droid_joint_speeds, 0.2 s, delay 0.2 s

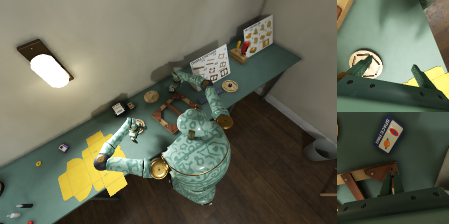R joints 109 26 -112 51 -102 93 -19, 669 -268 852, 0 0 -100, 24 -97 0, 8. L joints 127 56 -117 121 -109 92 -104, 451 253 898, -1 -1 -100, -68 73 0, 108. Torso joints 221. Base. Camera -109 214 1999, 47 -21 -86, -54 -84 -9

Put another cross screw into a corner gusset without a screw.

[-0.01, -0.01, 0.00, -0.02, 0.00, 0.00, 0.00, 1.00, 0.00, 0.00, 0.00, 0.00, 0.00, 0.00, 0.00, 0.02, 0.000, 0.000, 0.000, 0.00]
